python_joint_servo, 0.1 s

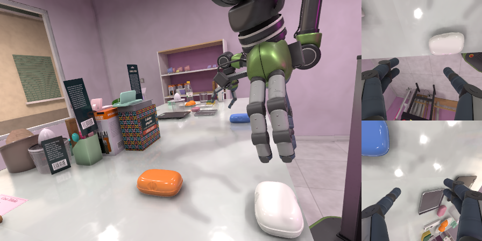R joints 54 -3 106 -15 -112 -24, 303 -564 95, 28 -37 -89, 79 -43 43, 87, tips 0 -52 146, 12 52 147, -12 52 147. L joints -12 58 20 8 -103 45, 706 122 157, 14 31 -94, -86 -44 -27, 91, tips 0 54 146, 12 -54 147, -12 -54 147. Torso joints 816. Camera 923 284 264, -37 -90 -23, -90 41 -12
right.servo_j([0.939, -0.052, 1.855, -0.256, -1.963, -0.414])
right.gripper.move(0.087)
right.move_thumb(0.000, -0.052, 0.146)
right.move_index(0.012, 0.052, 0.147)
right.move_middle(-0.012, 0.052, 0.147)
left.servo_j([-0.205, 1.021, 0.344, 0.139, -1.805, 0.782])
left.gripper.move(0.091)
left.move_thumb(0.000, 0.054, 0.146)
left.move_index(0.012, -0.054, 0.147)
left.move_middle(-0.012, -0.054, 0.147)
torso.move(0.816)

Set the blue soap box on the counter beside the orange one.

right.servo_j([0.954, -0.146, 1.986, -0.021, -1.992, 0.000])
right.gripper.move(0.056)
right.move_thumb(0.000, -0.043, 0.146)
right.move_index(0.012, 0.046, 0.147)
right.move_middle(-0.012, 0.046, 0.147)
left.servo_j([-0.221, 0.878, 0.585, 0.142, -1.696, 1.156])
left.gripper.move(0.075)
left.move_thumb(0.000, 0.053, 0.145)
left.move_index(0.012, -0.053, 0.146)
left.move_middle(-0.012, -0.053, 0.146)
